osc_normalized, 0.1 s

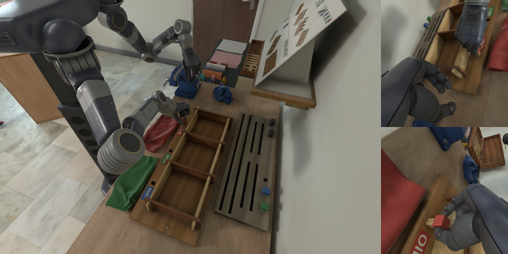R 391 -82 57, 35 -14 -93, 40 92 1, 7, tips 14 32 124, 15 63 125, 7 45 63, -10 42 56, -22 42 51. L 425 103 183, 2 -5 -100, -35 94 -5, 22, tips 16 -28 125, 24 -65 125, 7 -65 125, -10 -40 66, -21 -39 59. Base. Camera 390 -731 720, 4 68 -74, 100 -4 1

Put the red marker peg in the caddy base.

[-0.001, -0.003, -0.012, 0.000, 0.000, 0.000, 1.00, 0.000, 0.000, 0.000, 0.000, 0.000, 0.000, 0.000, 0.000, 0.000, 0.000, 0.000, 0.000, 0.000, 0.000, 0.000, 0.000, 0.000, 0.000, 0.000, 0.000, 0.000, 0.54, 0.000, 0.000, 0.000, 0.000, 0.000, 0.000, 0.000, 0.000, 0.000, 0.000, 0.000, 0.000, 0.000, 0.000, 0.000, 0.000, 0.000, 0.000]
